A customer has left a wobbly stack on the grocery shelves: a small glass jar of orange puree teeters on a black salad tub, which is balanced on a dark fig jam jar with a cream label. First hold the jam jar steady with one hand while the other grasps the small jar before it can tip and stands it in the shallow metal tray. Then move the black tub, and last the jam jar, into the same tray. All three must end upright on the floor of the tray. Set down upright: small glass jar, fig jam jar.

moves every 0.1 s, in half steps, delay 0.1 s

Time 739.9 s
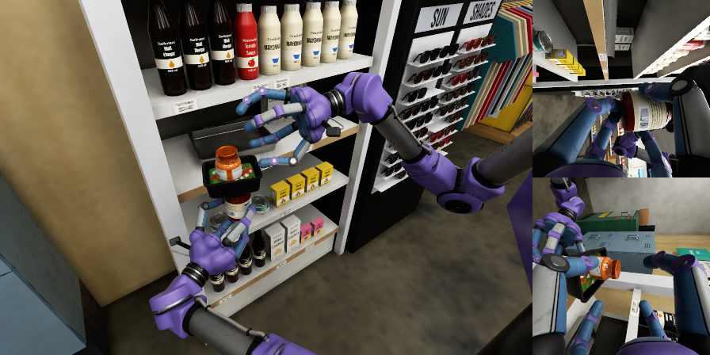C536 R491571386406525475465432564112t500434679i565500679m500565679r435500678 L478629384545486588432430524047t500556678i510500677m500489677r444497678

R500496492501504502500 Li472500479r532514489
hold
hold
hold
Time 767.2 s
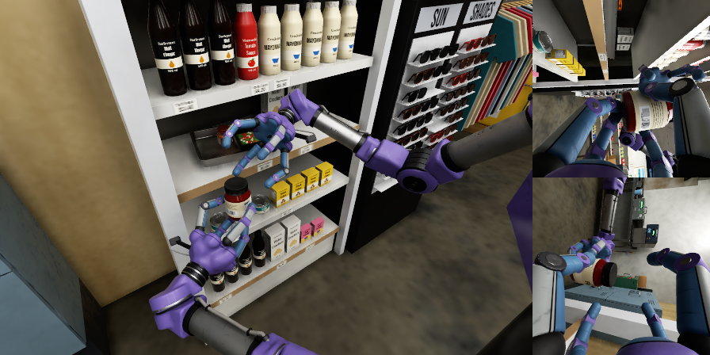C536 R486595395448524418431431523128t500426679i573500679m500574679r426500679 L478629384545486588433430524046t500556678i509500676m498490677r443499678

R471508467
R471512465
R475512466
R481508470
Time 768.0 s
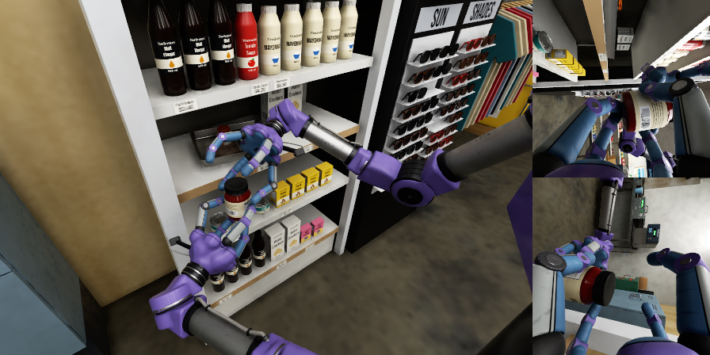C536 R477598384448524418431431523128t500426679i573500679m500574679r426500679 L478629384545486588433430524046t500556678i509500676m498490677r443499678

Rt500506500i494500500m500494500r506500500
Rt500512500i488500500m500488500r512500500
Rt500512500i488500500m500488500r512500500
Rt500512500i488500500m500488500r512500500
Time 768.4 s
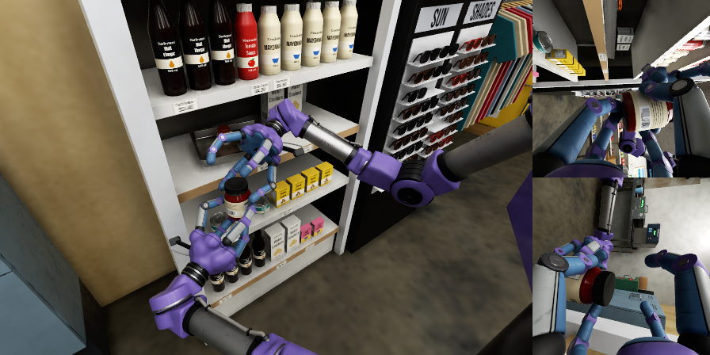C536 R477598384448524418431431523113t500434679i566500679m500567679r433500679 L478629384545486588433430524046t500556678i509500676m498490677r443499678

Rt500512500i488500500m500488500r512500500
Rt500500499i488500500m500488500r512500500
Rt500502500i499500500m500499500r501499500
Rt500510497i490500497m500490497r513498497
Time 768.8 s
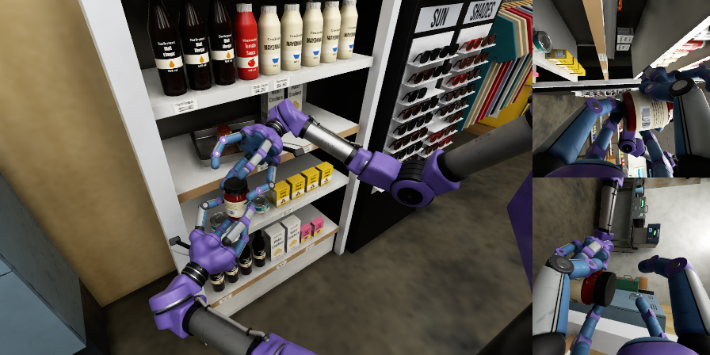C536 R477599384448524418431431523093t500440679i553500679m500553679r442501679 L478629384545486588432430524046t500556678i508500676m498490676r443500678

Rt500522494i479500492m500479492r525499492
Rt500527492i469500488m500470489r535499488
Ri478500491r534496488
Rt500525493i486500495m500486495r537492487
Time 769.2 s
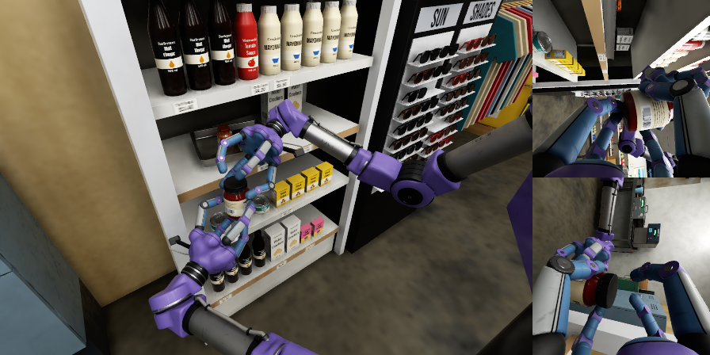C536 R478599384448525418431432523064t500447678i530500670m500531671r445507678 L478628384545486588432430523046t500557678i508501676m498492676r443501678

Rt500523493i495500499m500495499r536488487 Li474499480r530510490
Rt500521493i499500501m500499501r534487488
Rt500519494i503500503m500504503r531486490
Rt500517495i506500504m500506504r528485492
Rt500515496i509500504m500509504r524485493 Lt500487497i486499491m501513491r516504496
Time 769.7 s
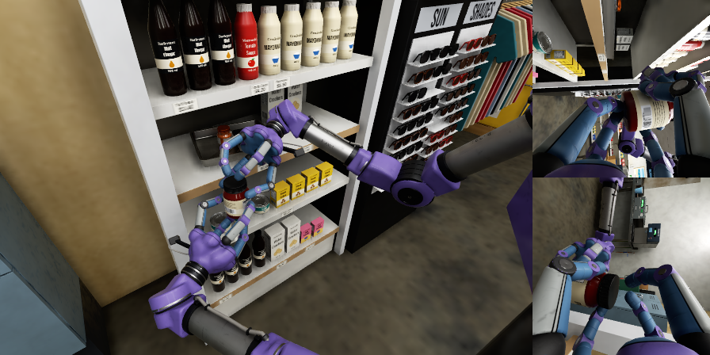C536 R478599384448525418430433524056t500449678i523500669m500524669r446508678 L478628384545486588432430523046t500558678i508501676m498492676r443501678

Rt500514496i508500503m500508503r523485494 Lt500501500i499500500m500501500r501500500
Rt500513496i507500502m500507502r522486494 Lt500502500i502500500m500498500r498500500
Rm500504501 Lt500504500i504500500m500496500r496500500
Rt500516495i499500499m500499499r525486492 Lt500509500i517499501m501483501r490500500
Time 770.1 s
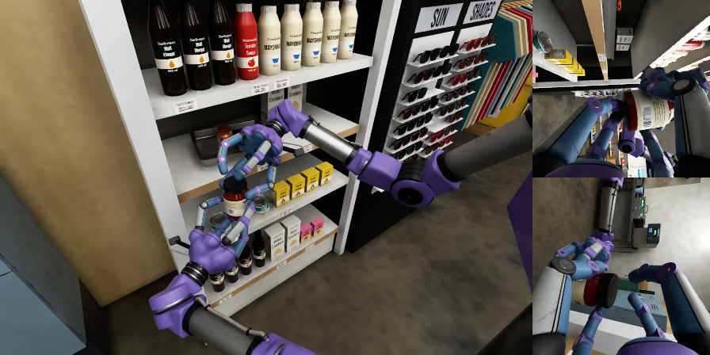C536 R478599384448525418430432523067t500447679i532500673m500533673r445506678 L478628384545486588432430523051t500561679i509502677m497490676r441501679

Rt500521493i493500497m500493497r530487490 Lt500523500i535499502m502465502r477500500
Rt500524492i490500496m500490496r533486489 Lt500529499i551499503m502449503r480499500
Rt500525491r533486488 Lt500515499i541499502r490499500
Rt500522493i497500499m500496499r531484489 Lt500498500i531499500m501470500r501499500
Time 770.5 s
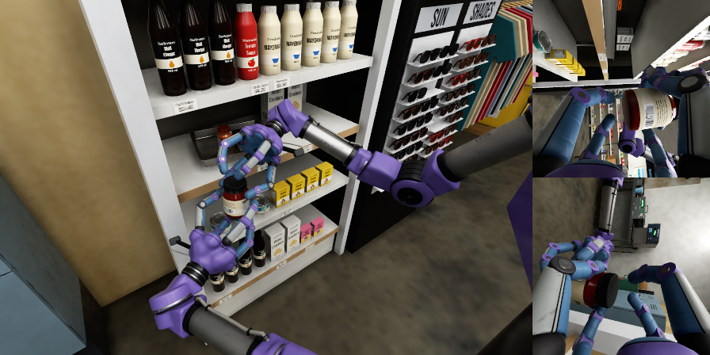C536 R477599384448524418431431523061t500447679i526500670m500527671r447508678 L478629384545486588432430524115t500586679i548501679m499452679r421500679

Rt500520494i502500501m500502501r527482491 Lt500489500r507500500
Rt500517495i506500503m500506503r523481493 Lt500488501r509500500
Rt500516495i507500503m500507503r521481493 Lt500490500
Rt500515496i506500503m500507503r520481494 Lt500492500
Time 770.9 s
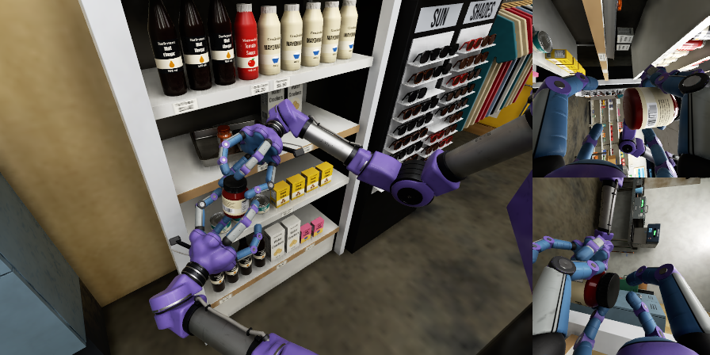C536 R477599384448524418431431523061t500447679i527500671m500527671r448508678 L478629384545486588432430524127t500578679i569500679m500432679r426500679

Ri504500501 Lr502500500
Rt500518495i500500499m500500499r523482493 Lt500498500
Rt500520494i496500498m500496498r526483491
Rt500521493i495500498m500495497r527483490
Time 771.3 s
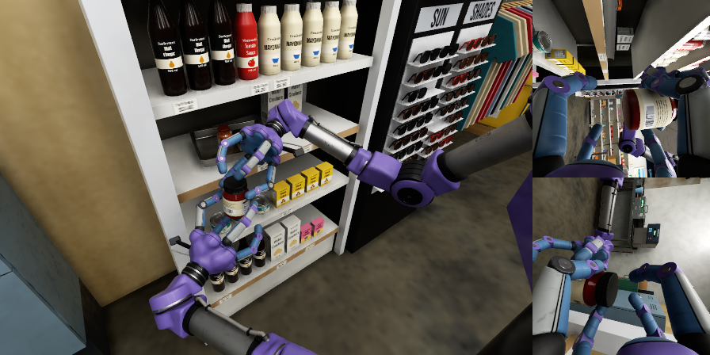C536 R477599384448524418431431523068t500445679i532500672m500533673r447506679 L478629384545486588432430524120t500570679i570500679m500431678r430500679

Rt500522493m500496498
Rr527482490
Rt500521494
Ri501500500m500501501r526482491
L499500498
Rt500520494i502500501m500502501r525483491 L495504489
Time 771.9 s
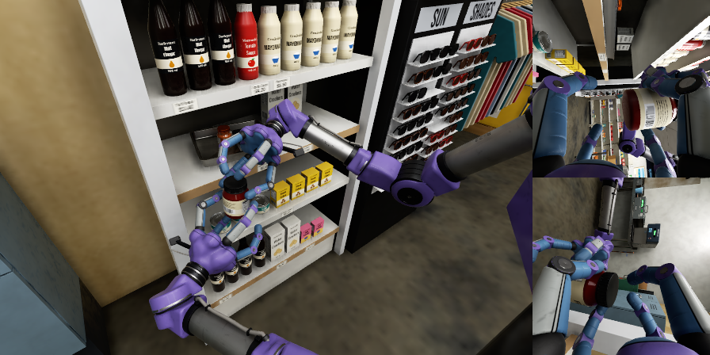C536 R477599384448524418431431523064t500445679i528500671m500529671r447506678 L478629384545486588432430524120t500570679i570500679m500431678r430500679

R500496500 L489508478
R500482500 L482514466
R500468500 L479518456
R494454508500504500500 L471522446
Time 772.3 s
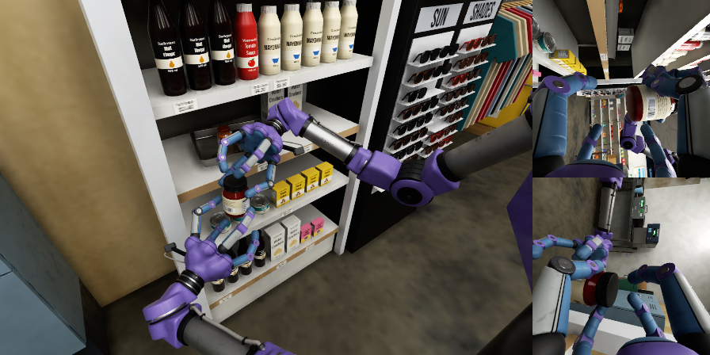C536 R477596384448524418431431523065t500445679i529500672m500530672r447506678 L475631377545486588432430524120t500570679i570500679m500431678r430500679

R484448517500512500500 L470524440
R472462533500522500500 L470522442
R462486547500532500500 L474520449
R456506555500538500500 L480514460
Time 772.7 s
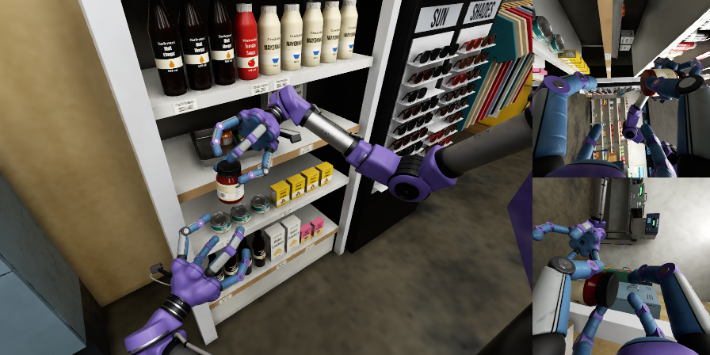C536 R473589389440525424434432531066t500445679i529500672m500530672r447506678 L469636367545486588432430523120t500570679i570500679m500431678r430500679

R454512557501540502500 L485510471
R454516557501542502500 L494506485
R454514557500542500500
R457514552498542501500
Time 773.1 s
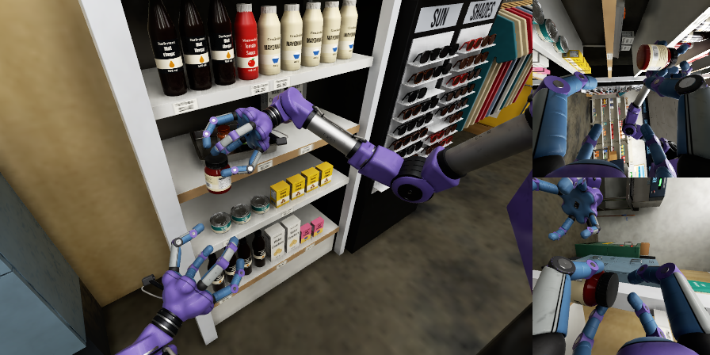C536 R462591401421525444445431547066t500445679i529500672m500530672r447506678 L467637362545486588432430524120t500570679i570500679m500431678r430500679

R460512549501542502500
R465512544501542502500
R470508540500542500500
R472508538500542500500
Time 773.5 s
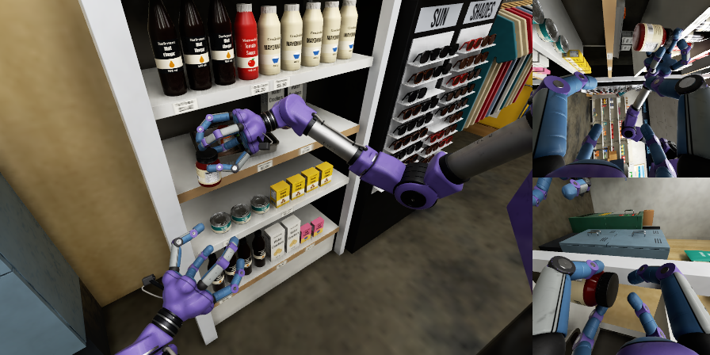C536 R454594412408524468461431561066t500445679i529500672m500530672r447506678 L467637362545486588432430524120t500570679i570500679m500431678r430500679

R472506540500542500500
R469504543500540500500
R468502547500540500500
R471498550500542500500
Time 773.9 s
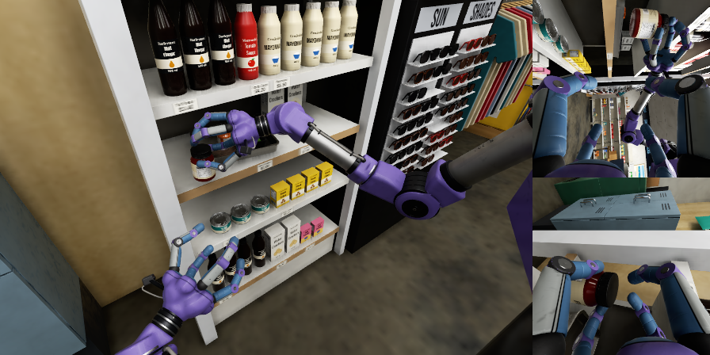C536 R446595423403525498481432570066t500445679i529500672m500530672r447506678 L467637362545486588432430524120t500570679i570500679m500431678r430500679

R475496549500542500500
R483494547501542502500
R492494542500542500500
R499496540500542500500
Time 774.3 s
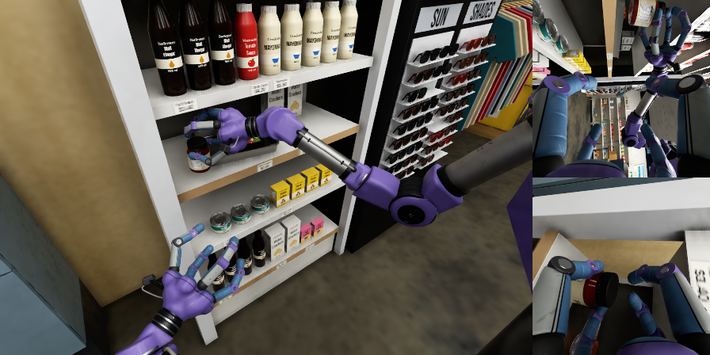C536 R442595433406524522500432573066t500445679i529500672m500530672r447506678 L467637362545486588432430524120t500570679i570500679m500431678r430500679

R503494539502542499500
R507498544502542499500
R507498552500542500500
R504500563500542500500
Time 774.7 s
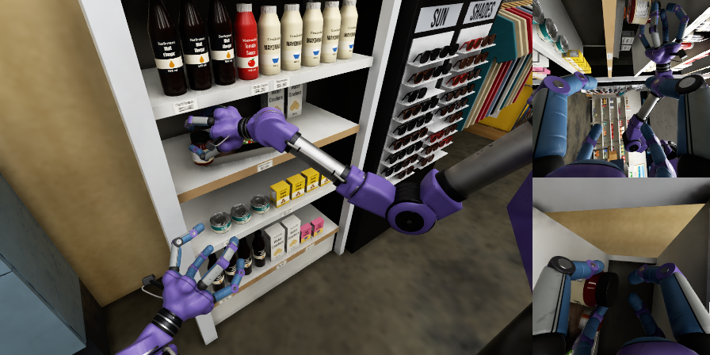C536 R443594443416525548520431570066t500445679i529500672m500530672r447506678 L467637362545486588432430524120t500570679i570500679m500431678r430500679

R503502572500542500500
R501502581502540499500m500499500r524482492
R499502588502540499500
R498498586502536499500
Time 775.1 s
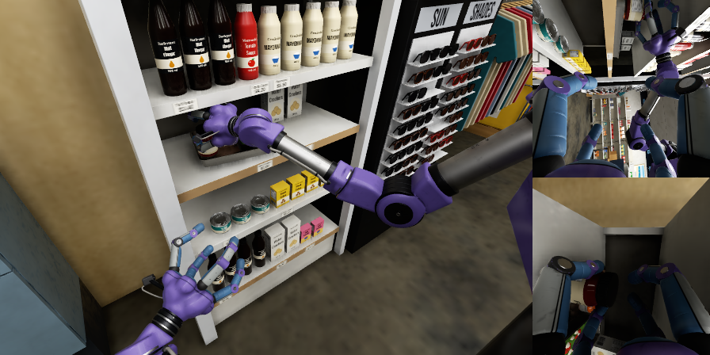C536 R444595462435524572541431560065t500445679i529500672m500530672r447506678 L467637362545486588432430524120t500570679i570500679m500431678r430500679

R499494575500530500500
R503492558500524500500
R502494543500518500500
R501496525
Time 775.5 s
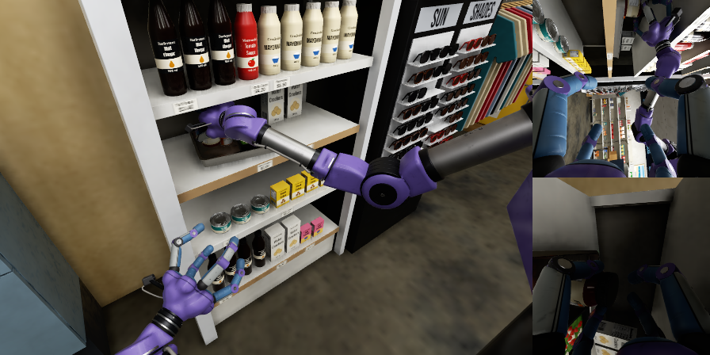C536 R444594474447524581550432553065t500445679i529500672m500529672r447506678 L467637362545486588432430524120t500570679i570500679m500431678r430500679

hold
hold
Rt500519494m500501500r523483492
hold
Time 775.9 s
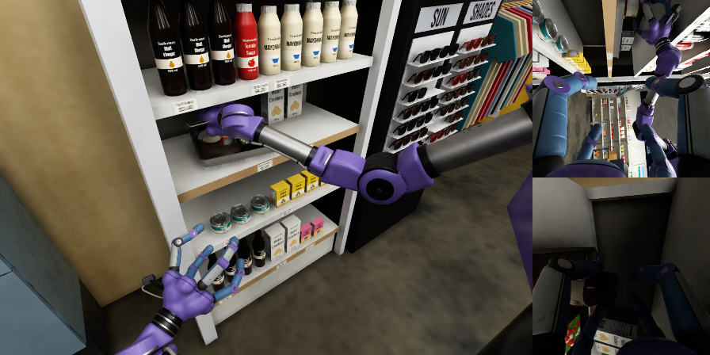C536 R444594477449524583551432552065t500445679i529500672m500529672r447506678 L467637362545486588432430524120t500570679i570500679m500431678r430500679

R502506499500502500500
R504518499497502503500
R504532499495502506500t500520494i499500500m500499500r525482492
R504542501496502507500
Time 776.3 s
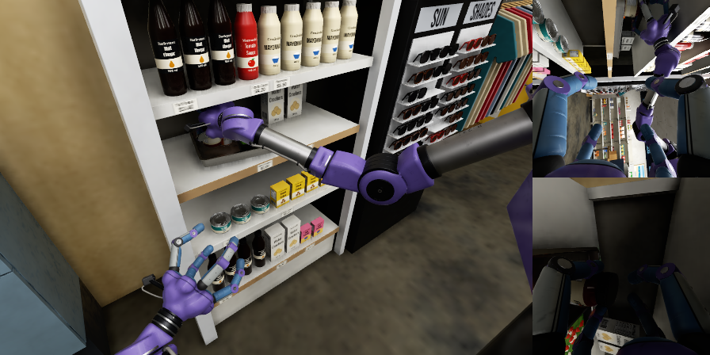C536 R445598477450525583554434552065t500445679i529500672m500530672r447506678 L467637362545486588433430524120t500570679i570500679m500431678r430500679

R504542501498502507500
R504534499
R502518499498500501500i501500500r524483492
hold
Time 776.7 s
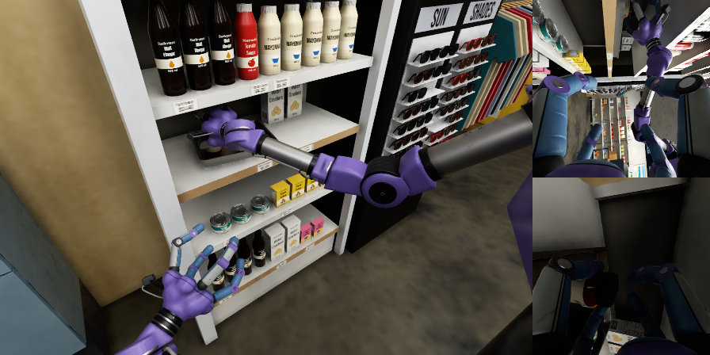C536 R446605477450524583556436552065t500445679i528500672m500529672r447506678 L467637362545486588433430524120t500570679i570500679m500431678r430500679

R500500500t500510497m500501500r512495497
Rt500499500i499500500m500501500r500499500
Rt500498500i501500500m500502500r498500500
Rt500496500i504500500m500504500r495499500
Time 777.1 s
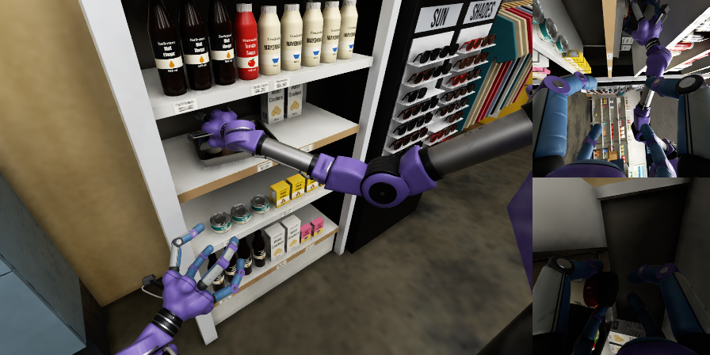C536 R446605477450525583556436553068t500442679i529500672m500530672r446507679 L467637362545486588432430524120t500570679i570500679m500431678r430500679

Rt500492499i519500503m500519503r489497500
Rt500483499i532500506m500531506r481495500
Rt500488500i531500506m500530506r488495500
Rt500497500i522500504m500521504r496496500
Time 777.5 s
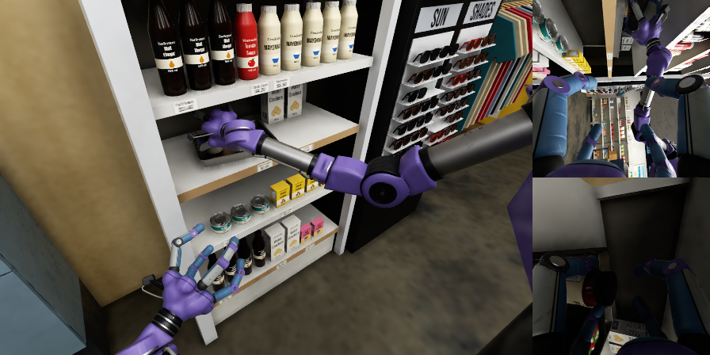C536 R446605477450525583556436553101t500431679i551500676m500551676r433503679 L467637362545486588433430524120t500570679i570500679m500431678r430500679

Rt500504500i511500501
Rm500505500
Ri503500500m500503500
hold
hold
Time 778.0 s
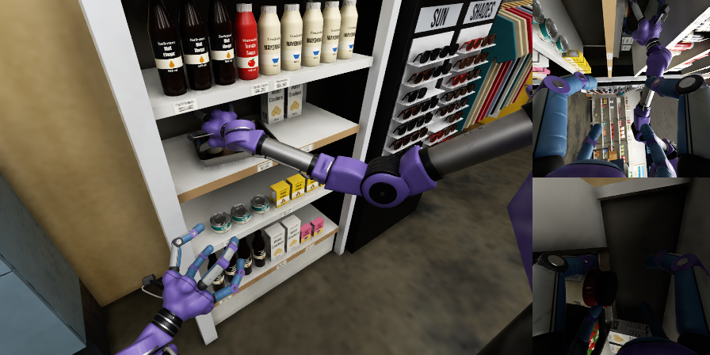C536 R446605477450525583556436553115t500432679i567500679m500567678r432500679 L467637362545486588433430524120t500570679i570500679m500431678r430500679

R507498488
R513494475
R523490464
R527486458
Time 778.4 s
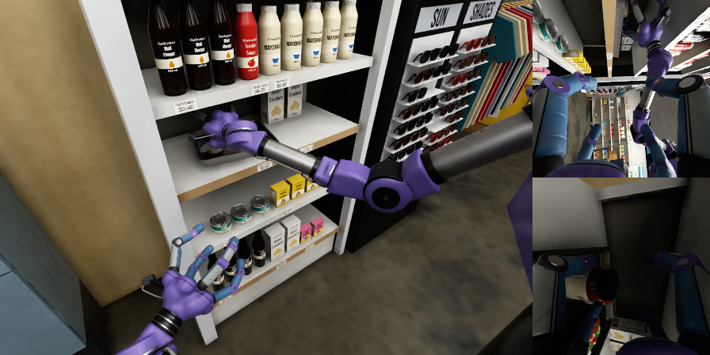C536 R448604472449525583556436553116t500432679i567500679m500567679r432500679 L467637362545486588432430524120t500570679i570500679m500431678r430500679

R535486450
R543486450
R565490460
R583494471
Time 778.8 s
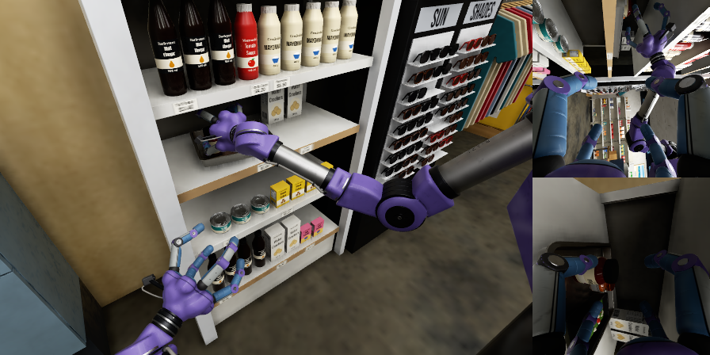C536 R456602463449525582556436554116t500432679i567500679m500567679r432500679 L467637362545486588432430524120t500570679i570500679m500431678r430500679

R594496478 L500500500
R592496481
R580496482
R568496484
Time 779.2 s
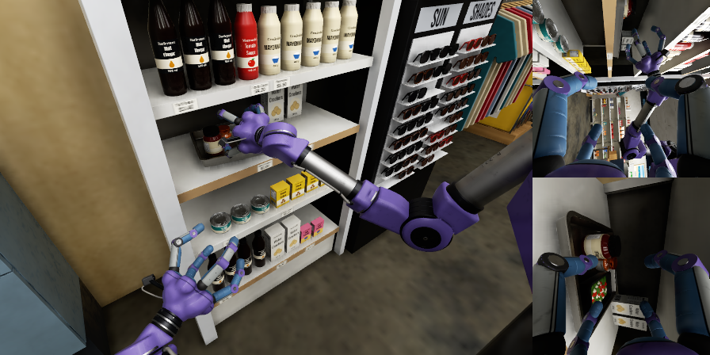C536 R475600458449525582555436554116t500432679i567500679m500567679r432500679 L467637362545486588433430524120t500570679i570500679m500431678r430500679

R550496487
R537498491
R518500497
R506500500
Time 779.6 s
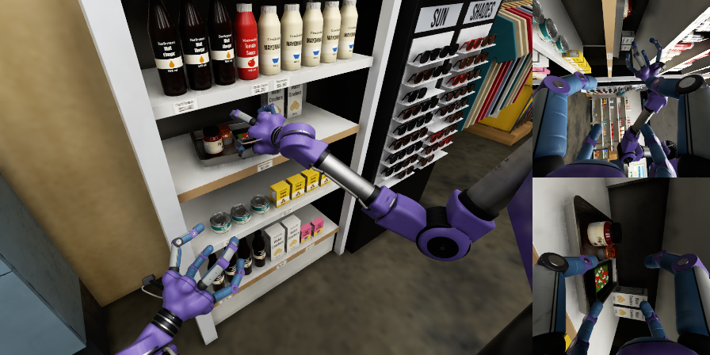C536 R484600455449525582556436553116t500432679i567500679m500567679r432500679 L467637362545486588433430524120t500570679i570500679m500431678r430500679

hold
hold
hold
hold
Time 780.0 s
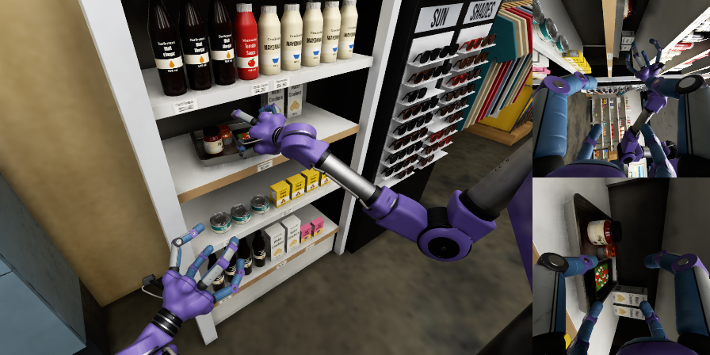C536 R485600456449525583556436553116t500432679i567500679m500567679r432500679 L467637362545486588433430524120t500570679i570500679m500431678r430500679

hold
hold
hold
hold
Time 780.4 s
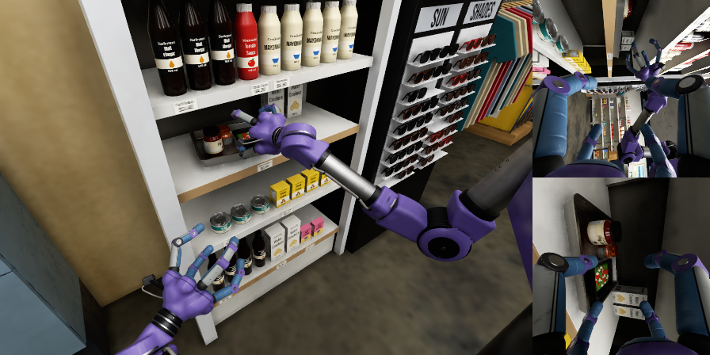C536 R485600456449525583556436553116t500432679i567500679m500567679r432500679 L467637362545486588433430524120t500570679i570500679m500431678r430500679

done
